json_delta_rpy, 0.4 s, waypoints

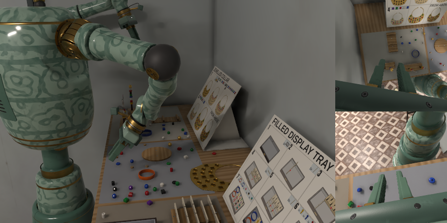R 75 -280 93, -51 38 -77, 60 80 0, 23. L 557 124 408, 19 -34 -92, -86 -50 0, 26. Base. Camera -505 -1141 591, 67 67 -32, 70 -71 -4

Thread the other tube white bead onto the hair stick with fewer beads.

{"right": {"position": {"x": -108.1, "y": -105.6, "z": -20.3}, "rotation": {"roll": 2.6, "pitch": 3.5, "yaw": 24.3}}, "left": {"position": {"x": 0.2, "y": 0.2, "z": -0.1}}}
